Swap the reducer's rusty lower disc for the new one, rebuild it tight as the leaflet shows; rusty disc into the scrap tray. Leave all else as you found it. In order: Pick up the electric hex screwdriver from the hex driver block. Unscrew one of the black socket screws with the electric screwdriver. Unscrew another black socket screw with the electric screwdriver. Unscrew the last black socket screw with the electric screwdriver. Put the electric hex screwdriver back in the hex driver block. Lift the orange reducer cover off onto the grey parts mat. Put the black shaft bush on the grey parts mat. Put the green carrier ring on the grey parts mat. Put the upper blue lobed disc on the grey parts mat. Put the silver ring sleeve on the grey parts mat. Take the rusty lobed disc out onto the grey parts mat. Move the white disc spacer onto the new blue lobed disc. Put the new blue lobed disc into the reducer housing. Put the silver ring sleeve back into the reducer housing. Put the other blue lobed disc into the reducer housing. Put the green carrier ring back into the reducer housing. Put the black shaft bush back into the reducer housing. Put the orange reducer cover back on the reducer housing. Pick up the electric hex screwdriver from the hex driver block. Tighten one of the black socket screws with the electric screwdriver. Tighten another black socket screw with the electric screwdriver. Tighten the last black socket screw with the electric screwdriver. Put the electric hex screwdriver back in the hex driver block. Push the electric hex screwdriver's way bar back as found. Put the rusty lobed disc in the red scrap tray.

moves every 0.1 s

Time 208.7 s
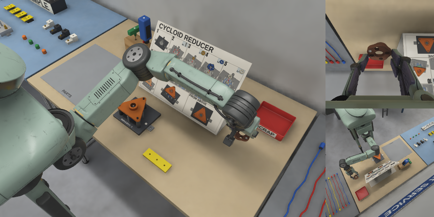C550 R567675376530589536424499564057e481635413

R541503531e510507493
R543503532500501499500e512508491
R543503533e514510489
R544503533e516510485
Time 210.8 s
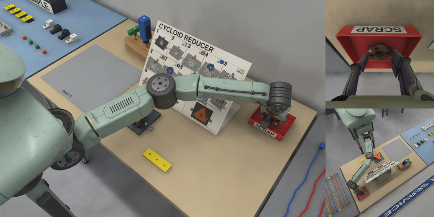C550 R606699405530588536424500565057e498654399

R500508500
R500504500
R500502500
R500501500500500500510
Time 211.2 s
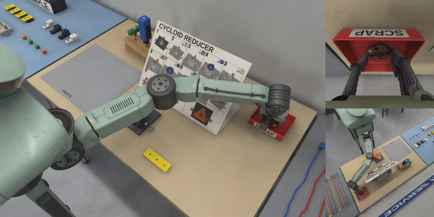C550 R606701405530588536424500565057e498656399

hold
R500500500
Re498495500
hold
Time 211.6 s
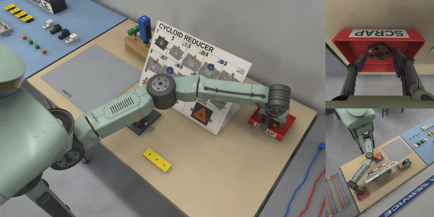C550 R606701405531588536424500565067e498655399

hold
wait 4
R500501500
hold
hold
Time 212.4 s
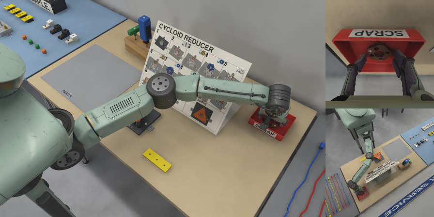C550 R606701405530588536424500565067e498654399

hold
R499495500
R499489500
R500480500
R500473499500500500512
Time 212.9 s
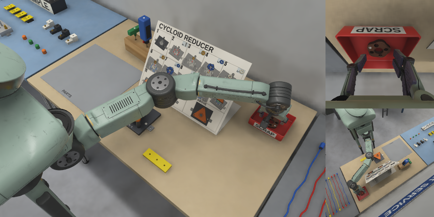C550 R605697405530588536424500565067e498653398

R497466496
R493462492500500500523
R487464486
R484471481
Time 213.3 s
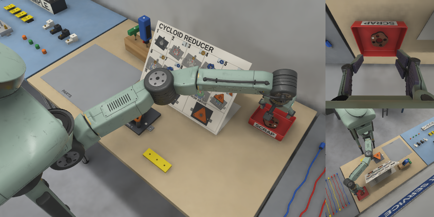C550 R602682402531588535424500565085e497646398

R485480481e491484505
R487487485
R492494493
R497499497
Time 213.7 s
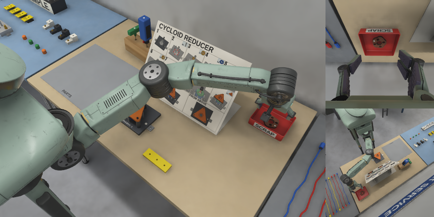C550 R597676395531588536424500565090e494641400

hold
hold
hold
hold
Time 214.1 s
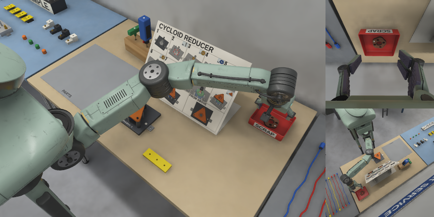C550 R597676395530588535424500565090e494641399

hold
hold
hold
hold
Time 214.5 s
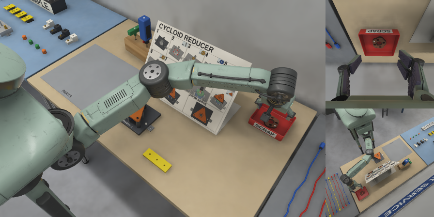C550 R597676395530588535424500565090e494641399

hold
hold
hold
hold
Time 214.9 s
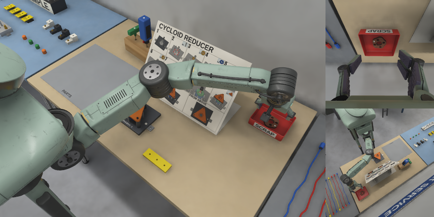C550 R597676395530588535424500565090e494641399

done
